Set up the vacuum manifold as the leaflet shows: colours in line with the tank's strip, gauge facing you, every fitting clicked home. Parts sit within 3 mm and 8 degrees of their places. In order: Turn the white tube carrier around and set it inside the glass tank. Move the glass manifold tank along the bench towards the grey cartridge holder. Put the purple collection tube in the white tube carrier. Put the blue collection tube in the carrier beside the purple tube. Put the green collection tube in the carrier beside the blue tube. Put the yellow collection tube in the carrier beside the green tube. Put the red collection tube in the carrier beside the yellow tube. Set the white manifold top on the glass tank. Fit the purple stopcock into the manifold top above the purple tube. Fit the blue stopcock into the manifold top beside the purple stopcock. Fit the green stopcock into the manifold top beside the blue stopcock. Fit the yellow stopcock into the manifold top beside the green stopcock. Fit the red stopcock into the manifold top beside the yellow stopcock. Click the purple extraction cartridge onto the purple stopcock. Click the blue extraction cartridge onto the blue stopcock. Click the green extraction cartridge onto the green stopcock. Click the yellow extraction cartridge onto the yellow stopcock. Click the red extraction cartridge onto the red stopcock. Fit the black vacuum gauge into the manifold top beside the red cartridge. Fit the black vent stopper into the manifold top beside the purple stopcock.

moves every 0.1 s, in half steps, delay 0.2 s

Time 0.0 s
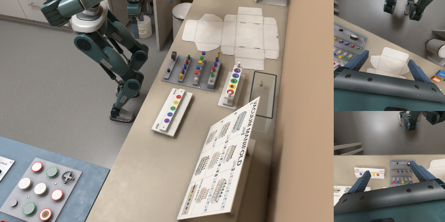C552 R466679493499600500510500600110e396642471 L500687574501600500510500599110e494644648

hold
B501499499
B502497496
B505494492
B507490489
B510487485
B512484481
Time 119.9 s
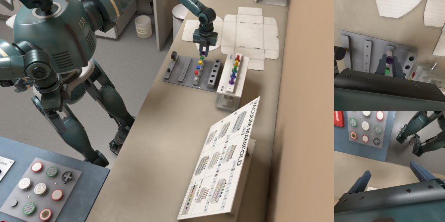C552 R413679381499600500485500599110e343611357 L539735516500600500595500468017e484660562

L505402485
L511394470
L517402453
L523416434
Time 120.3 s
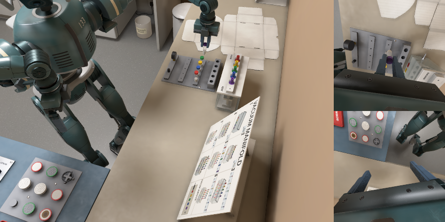C552 R413679381499600500485500599110e343611357 L540717514500600500595500468017e483658563

L529428421e558522434
L533448407e560518420
L534464399e562512405
L535480393
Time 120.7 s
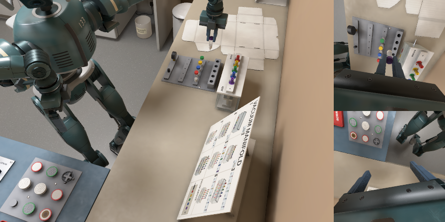C552 R413679381499600500485500599110e343610357 L545700499500600500595500469017e493663554

L537486394
L537490394
L537492394
L537492394
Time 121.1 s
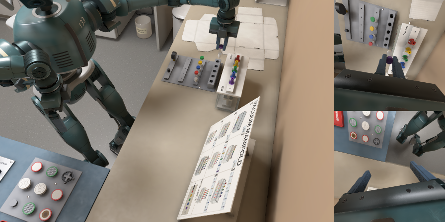C552 R413679381499600500485500599110e343610357 L553695477499600500595501469017e505665532

L536492400
L529494421499500497500
L521496444
L510498472
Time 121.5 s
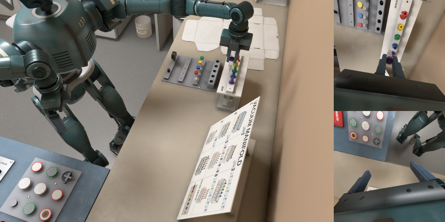C552 R413679381499600500485500599110e343610357 L560693455499600500595501468017e510662508

hold
hold
L501502503
hold
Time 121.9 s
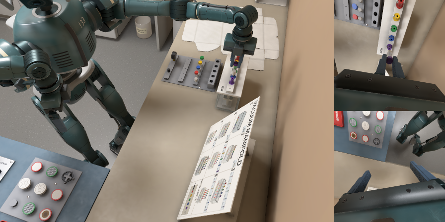C552 R413679381499600500485500599110e343610357 L562693450500600500595500469017e510660499

hold
hold
L500502500
hold
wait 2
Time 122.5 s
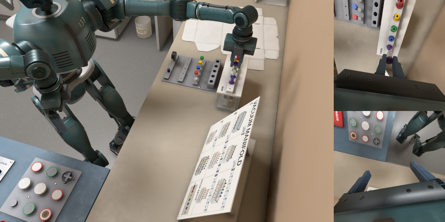C552 R413679381499600500485500599110e343610357 L562693450500600500595500469017e510660499

L500512500
L499524502
L499530502
L499528502
L501530503
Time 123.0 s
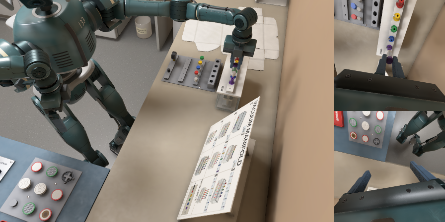C552 R413679381499600500485500599110e343610357 L562696450500600500595500469017e510662500

L500538504
L500536504
hold
hold
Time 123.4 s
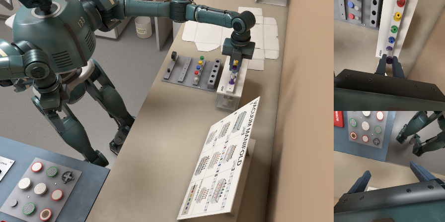C552 R412679381499600500485500599110e343610357 L562699450501600499595499468017e510664501

L502516501
L501504498503500503514
L501502498
hold
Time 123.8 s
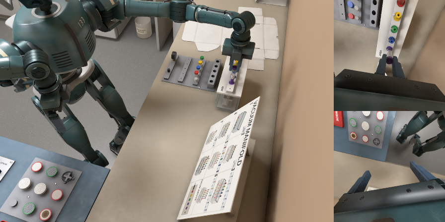C552 R413679381499600500485500599110e343610357 L562699450500600499595500468017e510664501

hold
L500498500
L500498500
L500492500
L500476500
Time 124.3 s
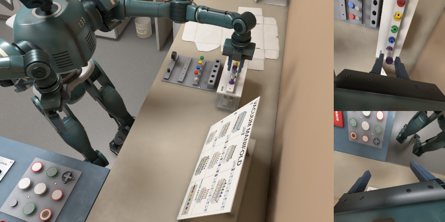C552 R413679381499600500485500599110e343610357 L562699450500600500595500468031e510664500

L499462502
L491456511
L480464524e501488536
L465492548e501498575
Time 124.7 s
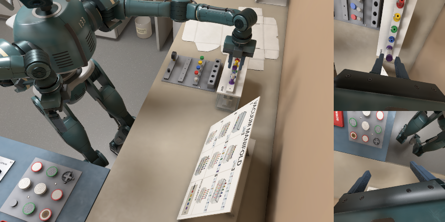C552 R413679381499600500485500599110e343610357 L562695450500600500595500468031e510661500

L451522566e495512603
L443548573
L440558574
L441564572
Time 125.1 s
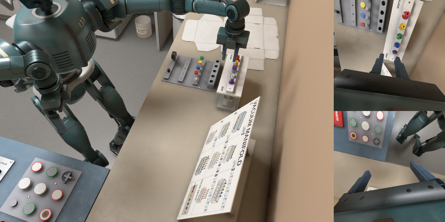C552 R413679381499600500485499599110e343611357 L555692459500600500595500468031e509661514

L444566571
L447570570
L448570567
L451572561499500502500
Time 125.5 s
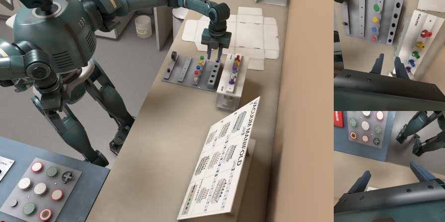C552 R413679381499600500485499599110e343610357 L543705474501600500595499468031e503667536

L458572555
L469564539
L483548523
L494526508
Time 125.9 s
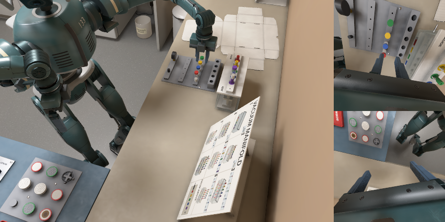C552 R413679381499600500485499599110e343610357 L532722489501600500595500468031e492666553

hold
L500502500
hold
L500504500
